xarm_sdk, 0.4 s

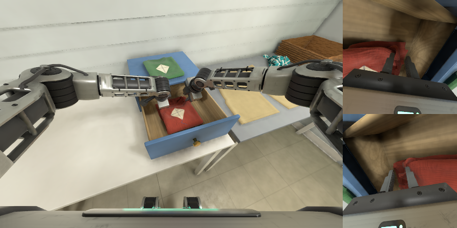R 603 -86 859, 44 20 -87, -83 -28 -48, 30. L 554 58 859, 48 10 -87, 83 28 49, 30. Base. Head 0 52. Camera 116 0 1309, 62 0 -78, 0 -100 0
right.set_servo_cartesian([603.0, -86.0, 859.2, -151.1, 2.4, -69.9])
right.set_gripper_position(235)
left.set_servo_cartesian([554.2, 58.0, 859.2, 150.9, 2.8, 107.0])
left.set_gripper_position(229)
base.move(0.0, 0.0, 0.0)
head.move(0.1, 51.6)

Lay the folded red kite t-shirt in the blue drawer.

right.set_servo_cartesian([596.5, -88.8, 878.0, -153.3, 3.0, -70.0])
right.set_gripper_position(167)
left.set_servo_cartesian([547.6, 56.0, 877.6, 153.5, 3.2, 106.9])
left.set_gripper_position(157)
